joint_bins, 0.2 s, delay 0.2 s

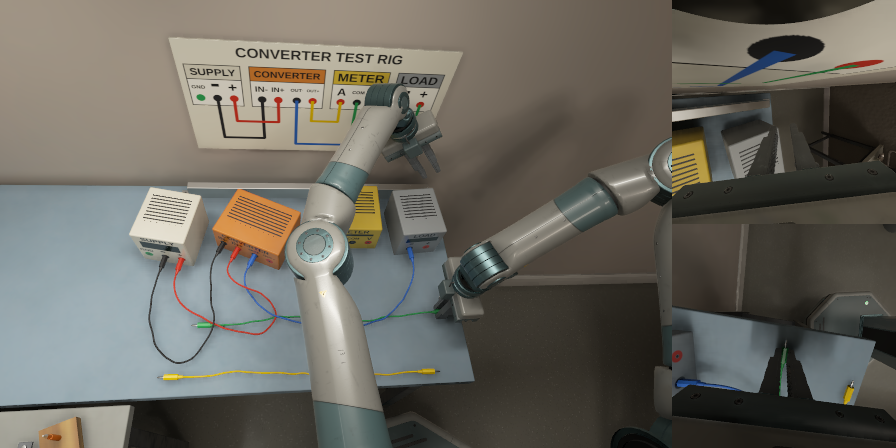R joints 114 21 -127 128 -88 55 20, 445 -90 12, 0 0 -100, -98 19 0, 10. L joints 90 1 -75 44 109 -81 36, 744 -133 170, -11 -57 -81, -8 -81 58, 23. Torso joints 602. Base. Camera 228 331 931, 47 -22 -85, -27 -96 10

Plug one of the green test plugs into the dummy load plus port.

139 149 127 131 139 136 84 1 128 128 128 128 128 128 128 46 128 128 128 128
